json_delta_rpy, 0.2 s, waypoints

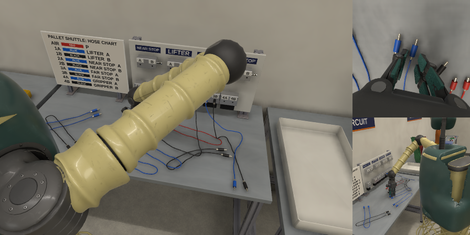R 614 79 808, 1 6 -100, 100 -9 0, 28. Base. Camera 3 -553 1665, 63 43 -65, 59 -81 3

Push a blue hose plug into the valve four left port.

{"arm": {"position": {"x": -0.8, "y": 0.0, "z": -7.2}, "rotation": {"roll": 0.0, "pitch": -0.1, "yaw": 0.0}}, "base": {"forward": 0.1, "left": 0.0, "turn_left": 0.0}}
